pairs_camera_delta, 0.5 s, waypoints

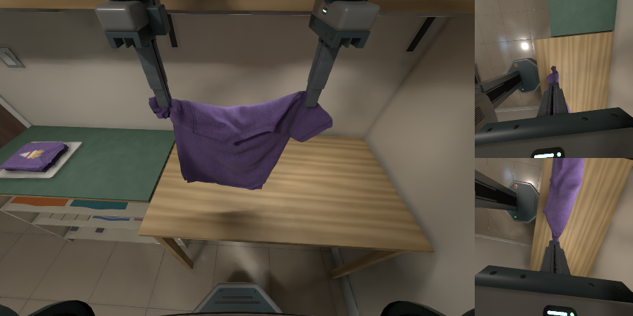R 161 -129 388, 0 67 74, 0 -74 67, 3. L -161 -130 388, 0 66 75, 0 -75 66, 4. Base. Head 0 48. Camera 694, 0 -67 -75

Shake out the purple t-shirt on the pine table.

R: position x=+1 y=-62 z=-7 rotation rx=+11.9 ry=+0.0 rz=+0.0 grip=-2 | L: position x=-3 y=-62 z=-8 rotation rx=+11.4 ry=+0.0 rz=+0.0 grip=+2 | base forward=+0 left=+0 turn_left=+0.0 | head pan=+0.1 tilt=+0.0
